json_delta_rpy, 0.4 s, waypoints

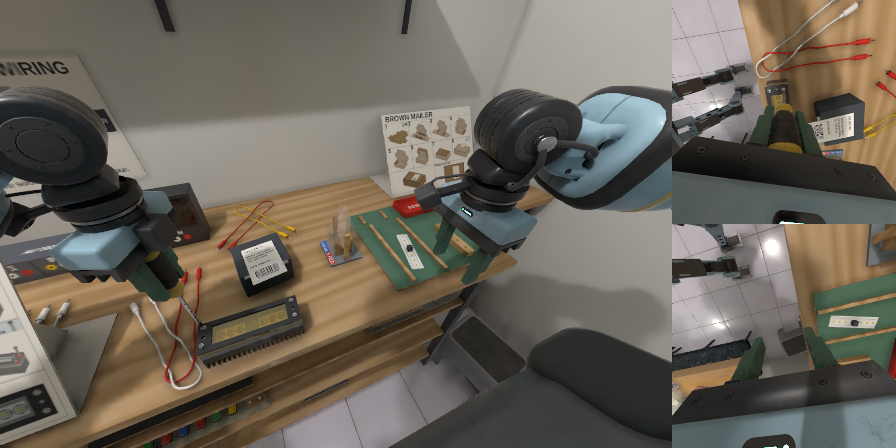R 354 -302 191, 0 0 -100, 100 -1 0, 55. L 468 127 201, -1 0 -100, 94 -34 0, 29. Base. Head -21 39. Camera 193 -31 472, 72 -28 -63, -36 -93 0

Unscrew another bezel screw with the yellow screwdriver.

{"right": {"position": {"x": 0.0, "y": 0.0, "z": -0.2}}, "left": {"position": {"x": 1.2, "y": -2.5, "z": 0.2}, "rotation": {"roll": -0.1, "pitch": -0.3, "yaw": -55.3}, "grip": 0.00}}
